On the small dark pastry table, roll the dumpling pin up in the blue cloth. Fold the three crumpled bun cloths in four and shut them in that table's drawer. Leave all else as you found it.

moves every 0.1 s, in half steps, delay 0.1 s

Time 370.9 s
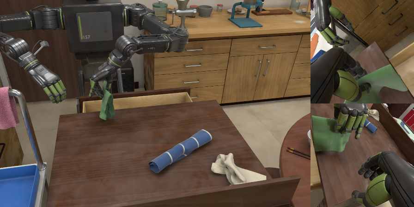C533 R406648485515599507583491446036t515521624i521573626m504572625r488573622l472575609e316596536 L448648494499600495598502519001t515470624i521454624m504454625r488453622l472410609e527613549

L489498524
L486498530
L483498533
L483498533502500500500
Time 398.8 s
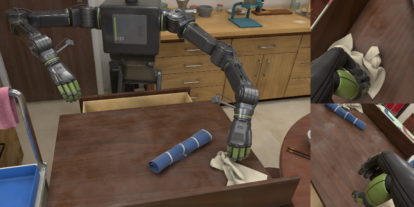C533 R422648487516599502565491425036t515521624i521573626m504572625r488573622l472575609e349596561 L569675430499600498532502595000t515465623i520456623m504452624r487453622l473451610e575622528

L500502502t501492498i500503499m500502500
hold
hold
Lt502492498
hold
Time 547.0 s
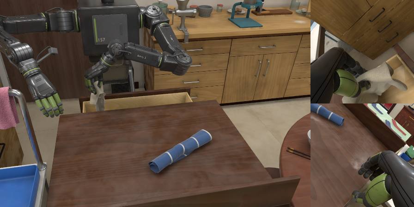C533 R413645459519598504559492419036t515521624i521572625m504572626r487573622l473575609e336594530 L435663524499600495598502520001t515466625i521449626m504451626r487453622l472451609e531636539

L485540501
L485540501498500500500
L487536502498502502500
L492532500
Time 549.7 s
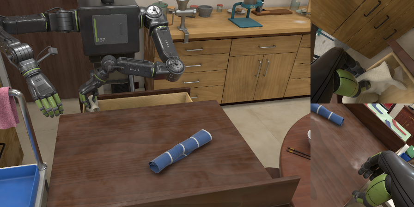C533 R413645459519598504559492419036t515521624i521572625m504572626r487573622l473575609e336594529 L428682523502600495598499519001t515466625i521449626m504451626r487453622l472451609e524645541

L507514504
L513506505
L519502506500500502500
L523502507
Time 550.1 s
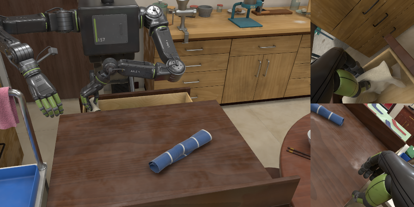C533 R413645459519598504559492419036t515521624i521572625m504572626r487573622l473575609e336594529 L429684523502600494598499520001t515466625i521449626m504451626r487453622l472451609e525647543

L525502505500500502500
L525502507499500504500
L523504507499500504500
L523506507499500504500
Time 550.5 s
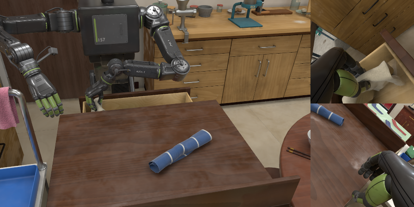C533 R413645459519598504559492420036t515521624i521572625m504572626r487573622l473575609e336594529 L434685524500600494598501520001t515466625i521449626m504451626r487453622l472451609e531647545

L521506506499500506500
L521506506499500506500
L522506504499500506500
L520508504498500508500
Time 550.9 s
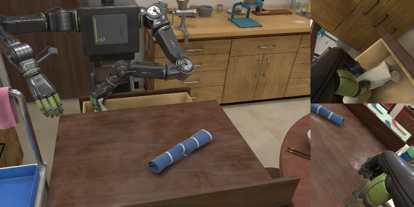C533 R413645459519598504559492419036t515521624i521572625m504572626r487573622l473575609e336594529 L439687525496600493598505520001t515466625i521449626m504451626r487453622l472451609e536648549

L517512505498500508500
L519514506498500510500
L519514506498500510500
L517514505498500510500
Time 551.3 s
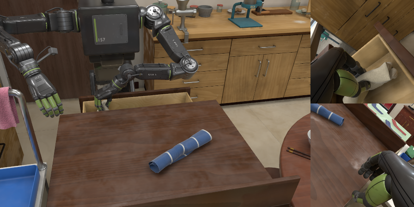C533 R413645459519598504559492419036t515521624i521572625m504572626r487573622l473575609e336594530 L442690526490599492597512520001t515466625i521449626m504451626r487453622l472451609e542649555

L515516505498500510500
L515518505498500510500
L515516505498500512500
L515516505498500512500
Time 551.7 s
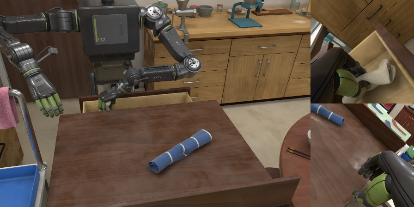C533 R413645459519598504559492419036t515521624i521572625m504572626r487573622l473575609e336594530 L445694526482598491596519519001t515466625i521449626m504451626r487453622l472451609e546651560

L516516503498500512500
L514516503498500512500
L513518505498500512500
L515518505498500512500
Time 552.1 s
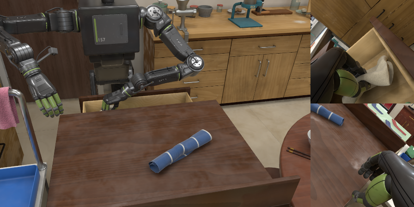C533 R413645459519598504559492419036t515521624i521572625m504572626r487573622l473575609e335594529 L447697527474596489594528519001t515466625i521449626m504451626r487453622l472451609e551651565

L515516505498500512500
L512512502498500510500
L510510502498500508500
L508508502499498506500
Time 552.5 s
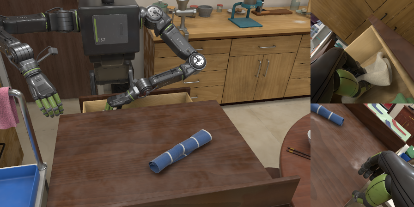C533 R413645459519598504559492419036t515521624i521572625m504572626r487573622l473575609e335594529 L450701527466593488592535518001t515466625i521449626m504451626r487453622l472451609e554650569

hold
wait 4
L500498502
hold
hold
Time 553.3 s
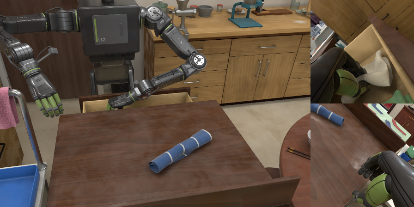C533 R413645459519598504559492419036t515521624i521572625m504572626r487573622l473575609e336594530 L450702527465593487591537519001t515465625i521449626m504451626r487453622l472451609e554650570

L500498502
hold
Lt501486496l500499500
Lt501494498i500499500m500496500r499491501l498492501
L502496502500502498500t500511500i500484502m500482501r498475502l497479502
L502496502501502496500t500522499i500475500m500472501r499470500l499471501
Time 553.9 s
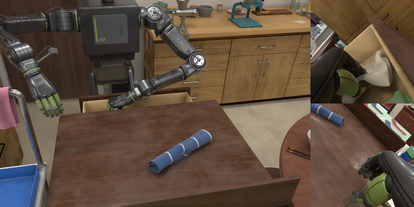C533 R413645459519598504559492419036t515521624i521572625m504572626r487573622l473575609e336594529 L450702527465593488591537519002t515465625i521447626m504448626r487448622l471447610e554651570

L500496502501500494500t500523500i500475500m500474499r500479499l502474499
Li500483498r502491498
L502496502501500496500m500493498r501493499l502493498
L502496502501500496500i500496499l501497499
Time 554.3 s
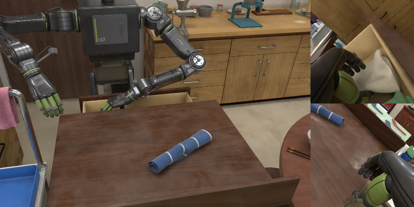C533 R413645459519598504559492419036t515521624i521572625m504572626r487573622l473575609e336594529 L450701527468594488592534519053t515487625i521420626m504420626r487422622l472417610e554651569

L502496502499500496500r500496500
L502498502499500494500
L500498502501500494500
L500496502
